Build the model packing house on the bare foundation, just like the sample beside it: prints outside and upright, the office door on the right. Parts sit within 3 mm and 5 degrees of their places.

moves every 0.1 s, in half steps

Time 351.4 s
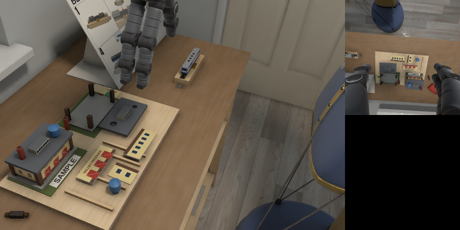C541 R495578391499600500465499406153t500408677i515590678m485590678e560480483

R502498498
B500500505
B500500519
B500500537
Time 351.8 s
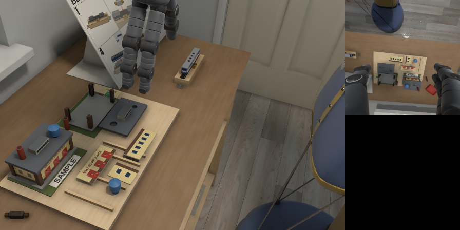C541 R496578385499600499469499405153t500408677i515590678m485590678e559480481

B500500552
B500500561
B500500563
B500500560
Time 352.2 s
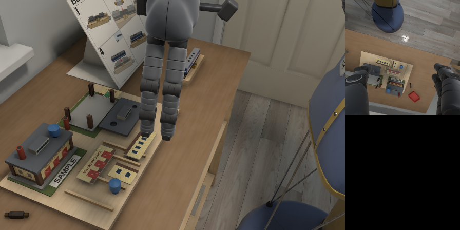C541 R503578359499600499486499401153t500408677i515590678m485590678e548480465

B500500549
B500500534
B500500516
hold
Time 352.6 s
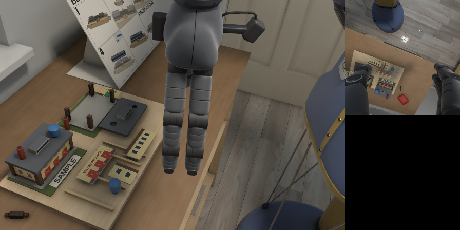C541 R508578347499600500494500400153t500408677i515590678m485590678e543480454

hold
hold
hold
R494512504t500504500i500496500m500496500
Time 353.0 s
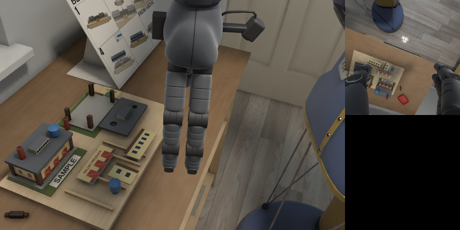C541 R508578347499600499494499400153t500408677i515590678m485590678e543480454

R485526509t500512500i500488500m500488500
R479540514500502500500
R475544518t500510499i500489499m500489499
R472548520500502500500t500508499i500490499m500490499
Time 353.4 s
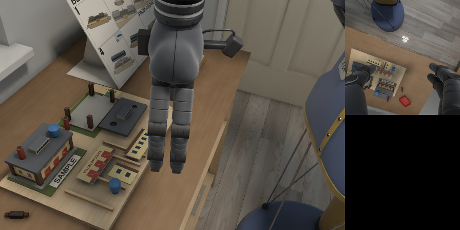C541 R502587351500600499493499400132t500421677i515576678m485576678e538484456

R473548518t500507500i500489500m500489500
R473548516500502500500t500506500i500488500m500488500e475524508
R473548516t500506500i500487500m500487500
R473548518t500507500i500488500m500488500
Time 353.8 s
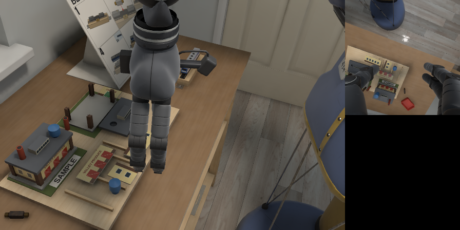C541 R496598354500600499492499400110t500430677i515562678m485562678e533490459

R473548518500502502500t500508500i500488500m500488500
R473548518t500508500i500488500m500488500
R475548518500502500500t500509500i500488500m500488500
R473548518t500509500i500488500m500488500
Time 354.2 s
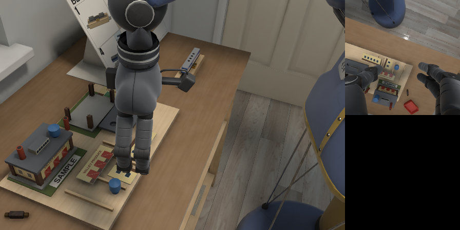C541 R490607358500600499491499400089t500438677i515550678m485550678e527496461

R471548518502502500500t500510500i500488500m500488500e478526504
R471548518t500510500i500488500m500488500e480524503
R475548518500502502500t500510500i500488500m500488500e479528506
R475548518500502502500t500512500i500488500m500488500
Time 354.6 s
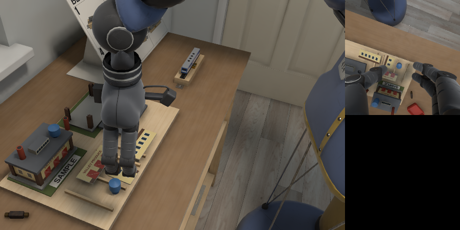C541 R483619363500600500489500401061t500451677i515534678m485534678e523501462

R473546518t500512500i500495500m500495500
R473548516500502500500t500512500i500495500m500495500
R475548516t500512500
R481548513t500502500
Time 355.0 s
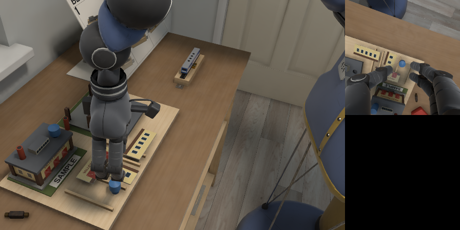C541 R477630367500600500488500401040t500465677i515528678m485528678e518508464

R487542507t500510497i500490498m500490498e484524499
R496532502t500505500i500499500m500499500
R502520500t500510498i500495499m500495499
R502512498t500500501i500504501m500504501
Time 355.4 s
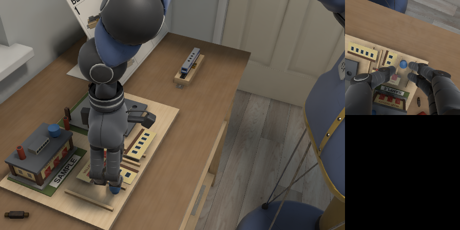C541 R476637367500600500488500401029t500473675i515524677m485524677e515512464

R500508498t500499501
R502504498t500498501
R502502498
Ri500501500m500501500
hold
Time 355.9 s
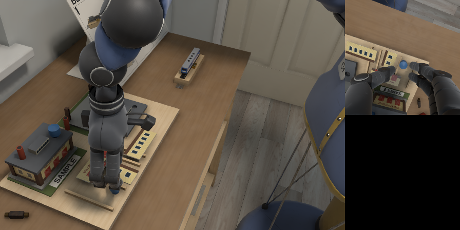C541 R476638367500600500488500401034t500471676i515527678m485527678e515513464

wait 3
R504496496
hold
hold
R502498498
hold
R502500498
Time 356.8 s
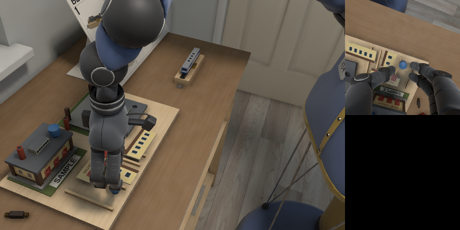C541 R476638367500600500488500401034t500471676i515527678m485527678e515513464

R502510498
R502522498500502500500
R500536498
R500544498502500502500
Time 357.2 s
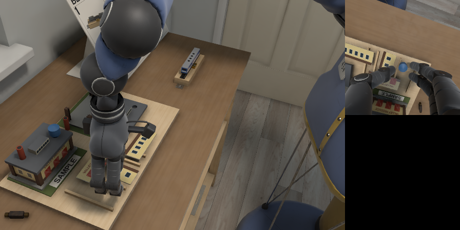C541 R476644367500600500487500401034t500471676i515527678m485527678e513516463

R500538498502500502500e489520489
R502524496
R502510498
hold
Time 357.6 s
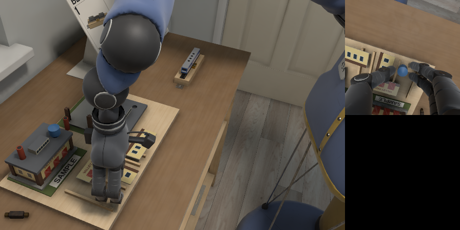C541 R476649367500600501487501401034t500471676i515527678m485527678e511519462

hold
hold
Rt500505500i500495500m500495500
hold
Ri500495500m500495500
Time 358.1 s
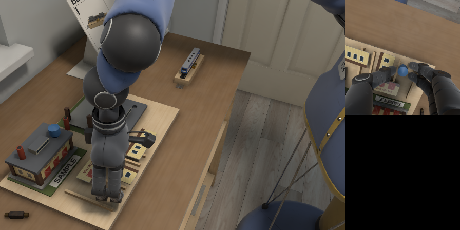C541 R476649367499600501487500401030t500473676i515525678m485525678e511519462

Rt500504500i500495500m500495500
Rt500504500i500495500m500495500
Rt500504500i500495500m500495500
Rt500504500i500495500m500495500
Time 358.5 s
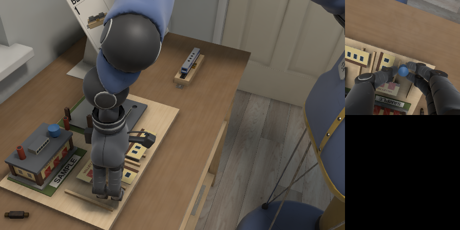C541 R476649367499600501487500401019t500478677i515519678m485519678e511519462

Rt500499500i500499500m500499500
Rt500503499i500498499m500498499
Rt500506498i500496498m500496498
Rt500509497i500495498m500495498
Rm500495498
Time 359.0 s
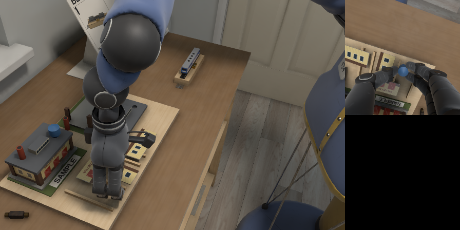C541 R476649367499600501487500401016t500479676i515518678m485518678e511519462

R502492498i500494498m500494498
R502480498
R502474498
R502474498
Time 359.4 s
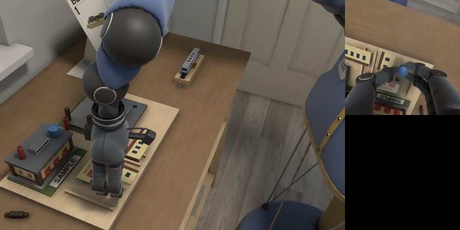C541 R476646367499600501487500401016t500480676i515518678m485517678e512517462

R500480498
R500486498
R502492498
R502494498
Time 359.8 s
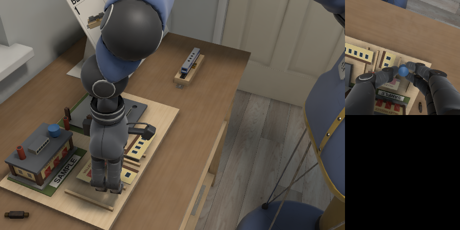C541 R476643367499600500487500401016t500480676i515518678m485517678e513516463

R502494498
hold
hold
hold
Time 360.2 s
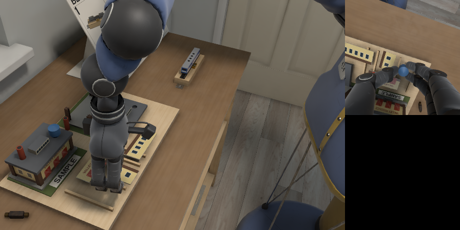C541 R476642367499600501487500401016t500480676i515518678m485517678e513516463

R501498514500496502500
R497496534498490504500e503492534
R496494560498484506500e510484561
R494492580495476508500e512482581
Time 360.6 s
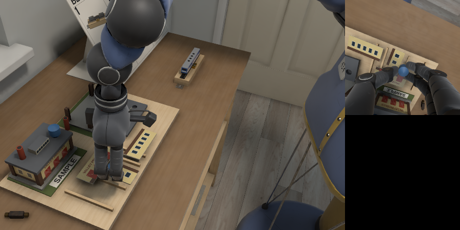C541 R475642376496600499496499400016t500480676i515518678m485517678e514513470

R493492598495472510500e516482603
R490490610493468510500e523482616
R490490614493466510500e529486624
R490490614493468510500e533492625
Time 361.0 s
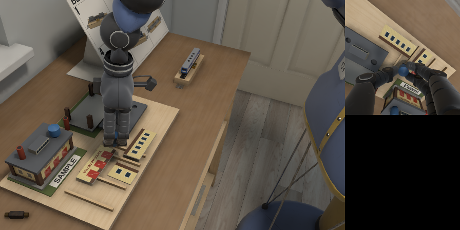C541 R472641396490599493517495402016t500480676i515518678m485517678e520509494

R490492604493470508500e533498617
R491492590494474506500e532504605
R493496570496480504500e524508580
R496500548498486504500e516510555
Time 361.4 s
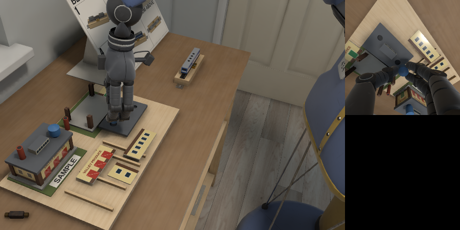C541 R470640417487598486537492407016t500480676i515518678m485517678e527509516

R498508526500492502500e506510531
R499512508e497512512
R500510500e495508508
R502506498
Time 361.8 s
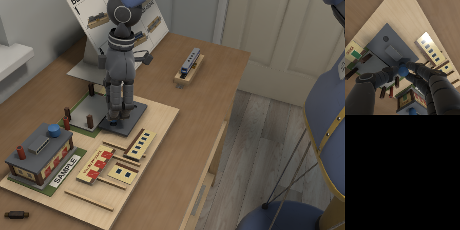C541 R469642419487598485539492408016t500480676i515518678m485517678e527510519

R502502498500500502500
hold
hold
R502498498
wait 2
R502502498
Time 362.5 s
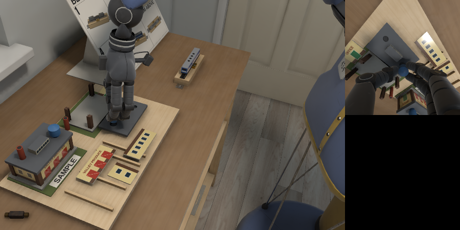C541 R469643419486598485539492408016t500480676i515518678m485517678e527510519

R500506498
R500510500
R500508500
R500506498
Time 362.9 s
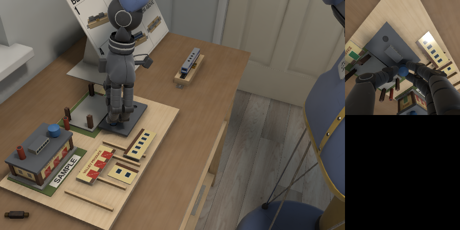C541 R469645420486598485539492408016t500480676i515518678m485517678e526512519

R502502498
hold
R504500500
R504500500502500498500
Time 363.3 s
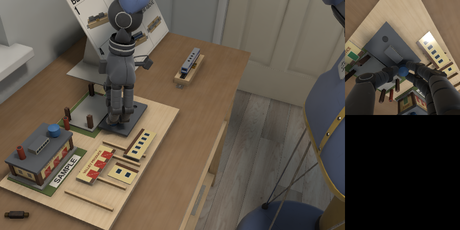C541 R469645420486598485539492408016t500480676i515518678m485517678e526512520

R502500500504500496500
R498500496506500494500
R496500494511500491500
R497500492513500489500
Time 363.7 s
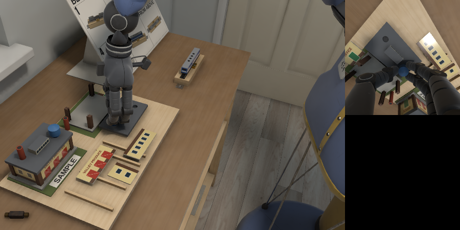C541 R469646420491599490539494408016t500480676i515518678m485517678e524512515

R497500492513500489500
R496502494511500489500
R496500496511500491500e487496453
R500500496506500494500
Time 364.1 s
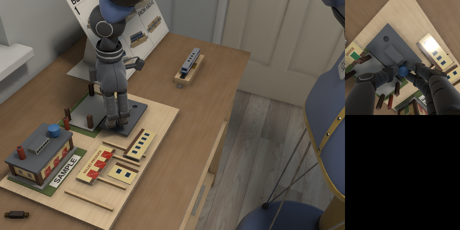C541 R468647419499600498539498408016t500480676i515518678m485517678e521511505

hold
hold
hold
Rt500504499i500497499m500498499
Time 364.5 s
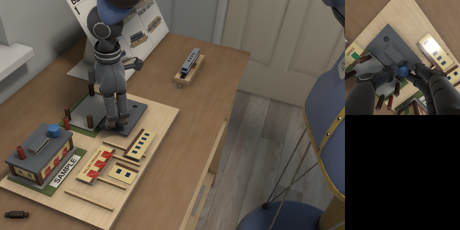C541 R468647419500600499539499408016t500480676i515518678m485517678e521510503

R500496498t500501500i500499500m500499500
R500494498t500498500i500502500m500502500
R502492498t500497500i500503500m500503500
R502478498t500496500i500504500m500504500
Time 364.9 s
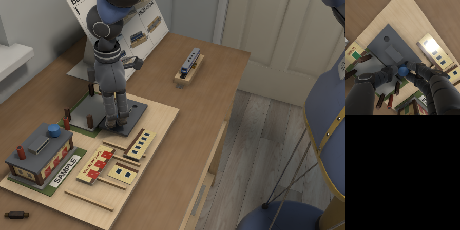C541 R468646419500600499539499408020t500477677i515520678m485520678e521510503

R504462496502494500500t500492500i500509500m500509500
R511458491502472500500t500485500i500516500m500516500
R519464483502448500500t500478500i500523500m500523500e520464475
R524476480502428502500t500474500i500527500m500527500e521460465
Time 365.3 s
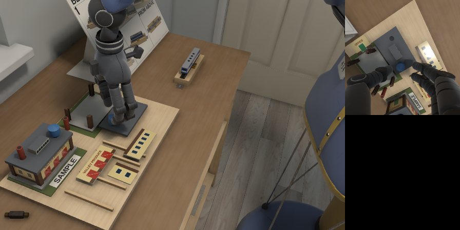C541 R470638417499600500561500421056t500460677i515538678m485538678e525504501

R526488480504416502500t500479500i500522500m500522500e519462463
R528494480504410502500e517468465
R528492478502410502500m500507500e518470471
R528492478502410504500e513482485
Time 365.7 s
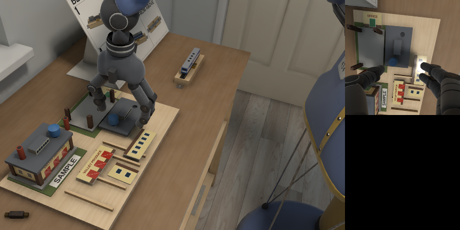C541 R476637413496600501597504475090t500443677i515555678m485555678e530495494

R528492478500410504500e502498504
R528494480500412504500e504498506
R527494482500412504500e512486499
R530492478500410504500e517480493
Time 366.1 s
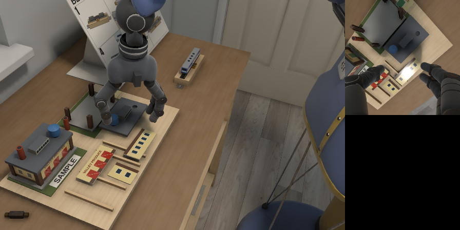C541 R481637409493600499595507532090t500443677i515555678m485556678e532493493

R530490478498412502500e518480495
R528492480498414502500e516484497
R525496482498418502500e501502514
R519504483496434502500e484524527
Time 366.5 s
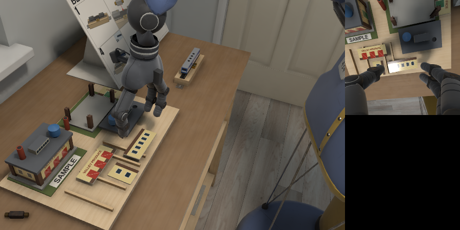C541 R487635404493600493551509585091t500443677i515555678m485556678e536489493

R513514489496452500500e480526521
R509520493498474500500e483520507
R506520494500490500500
R504516496
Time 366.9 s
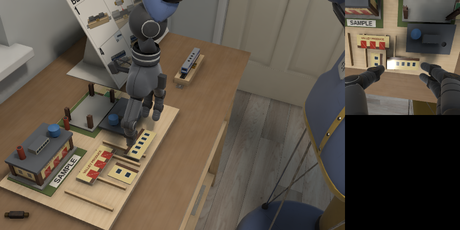C541 R488640403495599491536510593091t500443677i515555678m485556678e532493495

R502510498
hold
R502502500
hold
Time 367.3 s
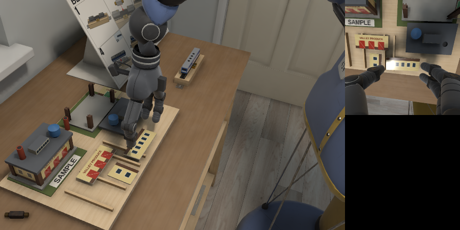C541 R488641404495599491536510593091t500443677i515555678m485556678e532494495

hold
hold
R502508498
R502522498
R502534500498500500500
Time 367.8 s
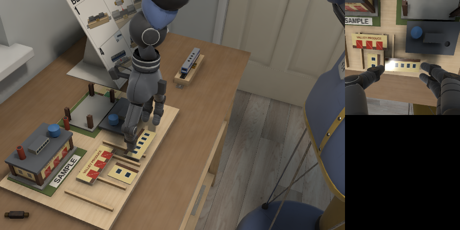C541 R488645403495599491536510593091t500443677i515555678m485556678e530495494

R502536500
R502530500
R502520498
R502508498
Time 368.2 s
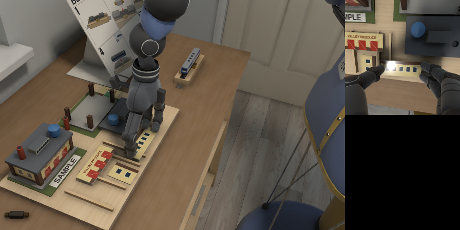C541 R488650404495599490537511592091t500443677i515555678m485556678e527500495

R502502498
Ri500501500
hold
Rt500504500i500496500m500496500
Rt500505500i500495500m500495500
hold
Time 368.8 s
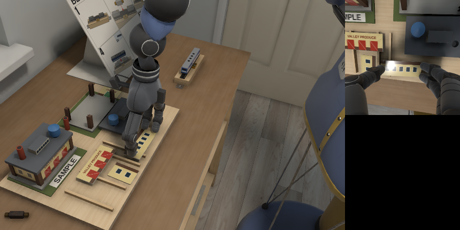C541 R488650404495599490536511592087t500444677i515553678m485554678e526500495

Rt500505500i500495500m500495500
Rt500505500i500495500m500495500
Rt500505500i500495500m500495500
Rt500505500i500495500m500495500
Rt500501500i500499500m500495500
Rt500502500i500498500m500498500
Rt500506500i500496500m500496500
Rt500509500i500494500m500493500
Ri500493500
hold
Rt500509499
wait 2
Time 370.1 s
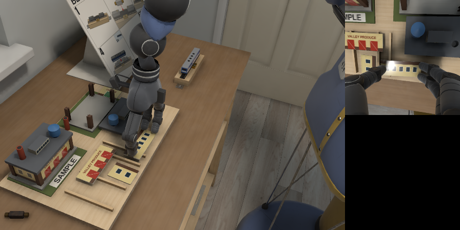C541 R488650404495599491536511592082t500447677i515551678m485551678e526500495

R502488498e506494500
R502474498e512486505
R502468498e514486507
R502474498
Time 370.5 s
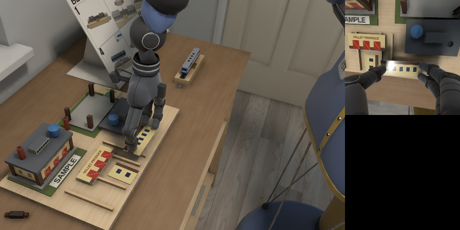C541 R488646404495599490536511592081t500447677i515551678m485551678e529497495

R502484498
R500488498
R500492498
hold
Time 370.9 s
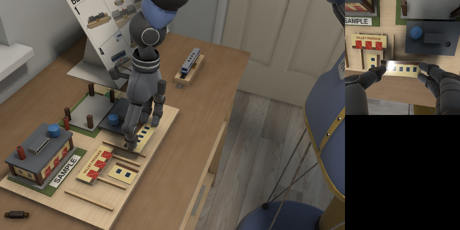C541 R488644404495599490536511592081t500447677i515551678m485551678e530496496

R502496498
hold
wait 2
R501498492500512500500
R497498484500528500500
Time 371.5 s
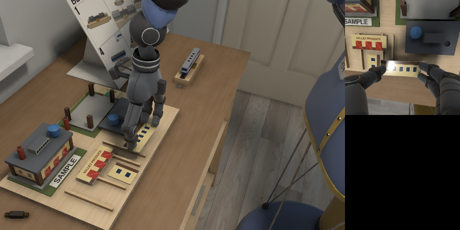C541 R488644404495599490539511591081t500447677i515551678m485551678e530496495

R494498475502548498500
R492496467502564498500e482512467
R491496461502576498500
R491496457502584498500
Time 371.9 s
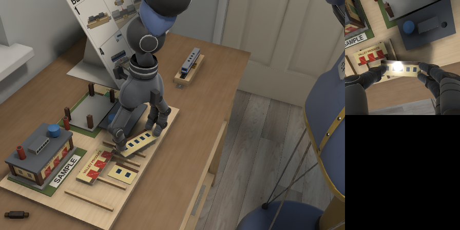C541 R486644398493600494575510566081t500447677i515551678m485551678e527498490

R489498457502588496500e471528458
R487496457502588496500e473528456
R487496457502588496500e473530458
R489496457500588498500e473534464
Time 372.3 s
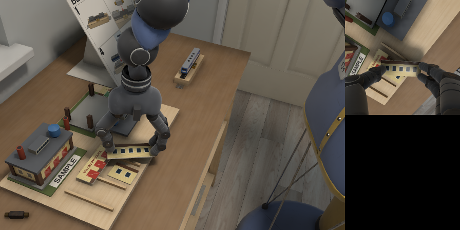C541 R483643389494600499600506507081t500447677i515551678m485551678e521504481

R489498457500588498500e470538468
R489498457500588498500e472540470
R489498457498588496500e472542472
R489496457498588498500e474542476
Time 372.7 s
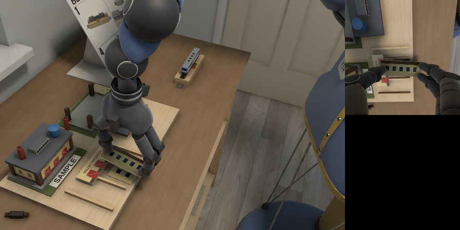C541 R481643380497600501584503445081t500447677i515551678m485551678e516511475

R487496457498586498500e474542478
R489498457498586498500e473544480
R489498459498588498500e475544482
R489498459496588500500e477544484
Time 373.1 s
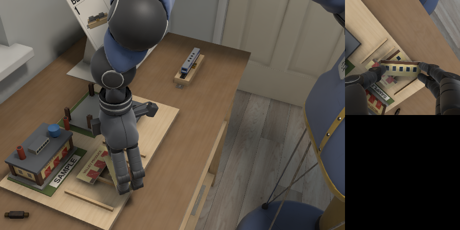C541 R478643372500600500534500406081t500447677i515551678m485551678e511520470

R489496459496584500500e479542484
R491496461498578500500e481540483
R492498467498564500500e485532485
R496500476498548502500
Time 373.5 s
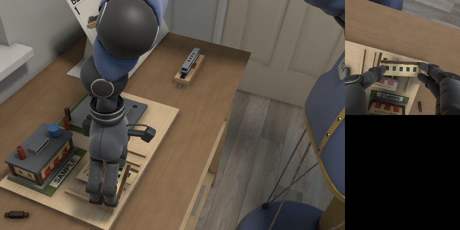C541 R476643364500600497478497402081t500447677i515551678m485551678e507527467

R497502486498530502500
R501508492500518500500
R500508494500508500500
R500506496
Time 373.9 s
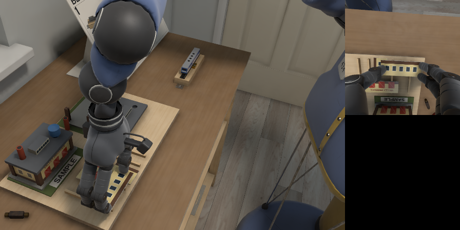C541 R475644362499600497462497407081t500447677i515551678m485551678e506530466

R502504498
hold
R502500498
hold
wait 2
